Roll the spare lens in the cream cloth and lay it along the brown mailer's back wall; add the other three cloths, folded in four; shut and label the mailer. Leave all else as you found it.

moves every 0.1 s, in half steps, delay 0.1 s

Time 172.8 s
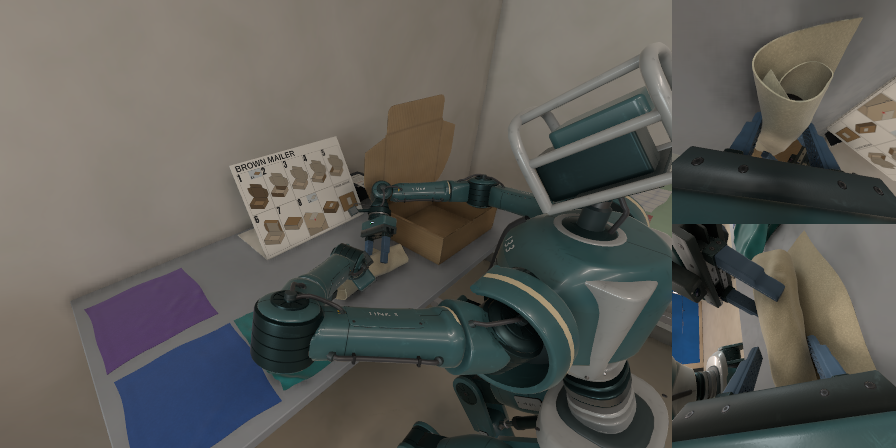C531 R524646439487565425447559561067e607611478 L513647431519571568443452566054e481584326

hold
hold
R504496504504500504509 L502500498496500496500
R509490505511500509516 L504500498489500491500
R511488505518500514500e530474517 L504498496482500486500
R508488503524500520508e530474517 L503498494478500480500
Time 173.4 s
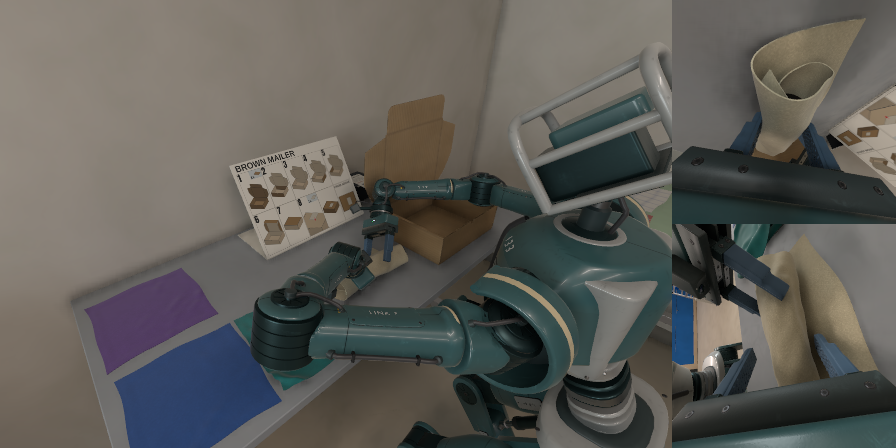C531 R525645440484568428445554563085e609610479 L513647431521573565441457568054e481583327

R508488501526500521500e536476516 L505500493476500478500
R510488501524500520503 L507500493476500480500
R510492499524500520500 L505498493476500480500
R510494495524500522500 L505498493476500478500
R509496493524500522500 L505500493474500479500
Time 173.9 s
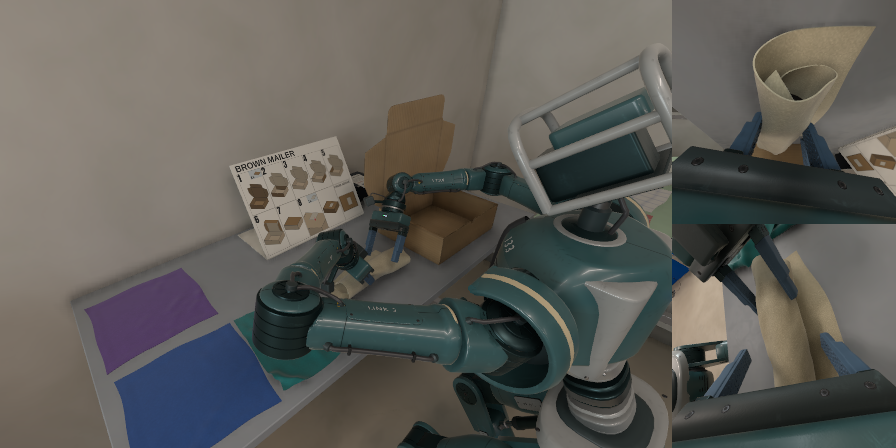C531 R528642440470578446437527573096e619603484 L514647429536580548435485575054e480584331

R507498493524500520500 L505500493476502480500
R507500491524498520500 L506498495476502480500
R507500491524498520500 L505500493474500479500
R505504491524500520500 L505498493476500478500
R503506490524500522495 L505498493476500478500
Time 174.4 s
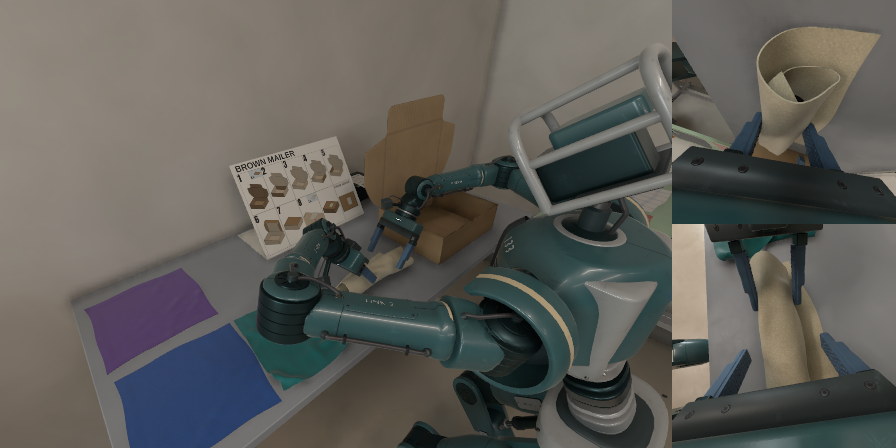C531 R530642438453581464434496575096e626599486 L516647427553580528436517575054e480586339

R503508488526500521500 L505498493476500480500e503502532
R501510490524500520496 L506500495476500480500
R497512490524500520500 L504498496476500480500
R495514492524500520496 L503498494476500480500
R493514493520500516500e492510499 L503498494480500482500e504508516
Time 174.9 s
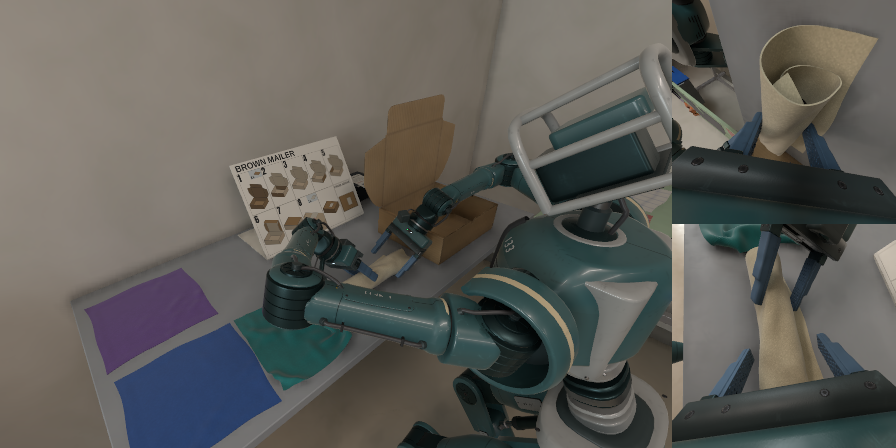C531 R530644435437576483439465571088e628598486 L517647426569572510442546567054e480589347

R493514495513500513496e490510499 L504498498487500487500
R496508496509500507500 L502500500491500495500
hold
L500500498
hold
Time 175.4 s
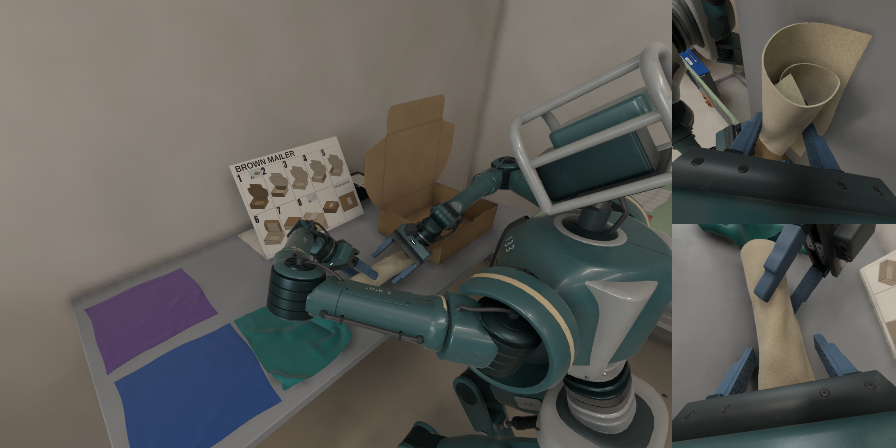C531 R529647434430571492443451566079e626600486 L518647425575566502447559561054e481590352

R500500500
hold
R500500500500500500496
hold
R502500498500500500496
R502500498500500500496
